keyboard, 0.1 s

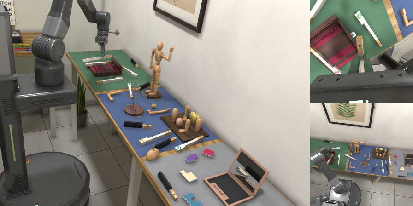R -241 653 1718, 5 99 -16, 1 -16 -99, 12. Base. Camera 799, 6 48 87, 99 -13 0

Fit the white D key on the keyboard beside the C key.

> a2 f3 w20 q4 j3 x12
